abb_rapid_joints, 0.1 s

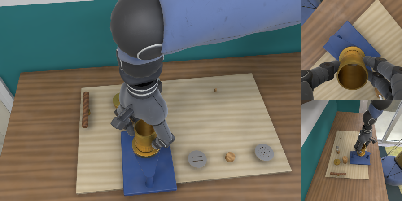R joints 118 24 -109 106 -77 21 150, 737 -51 947, 0 -1 -100, 94 34 -1, 44, tips 0 -34 177, 15 32 178, -15 33 179. Torso joints 547. Camera 424 88 1551, 53 -26 -81, -46 -89 -1
MoveAbsJ [117.7,24.3,-108.9,105.8,-76.9,21.5,149.6], vmax, fine, tool0;
g_MoveTo 44.4;
Set_thumb [0.0,-34.3,176.7];
Set_index [15.2,32.3,177.9];
Set_middle [-15.2,32.8,178.6];
Set_torso [546.9];

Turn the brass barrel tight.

MoveAbsJ [119.0,24.2,-110.8,106.1,-75.1,22.1,134.0], vmax, fine, tool0;
g_MoveTo 49.9;
Set_thumb [0.0,-37.8,176.7];
Set_index [15.2,35.3,177.8];
Set_middle [-15.2,36.3,178.6];
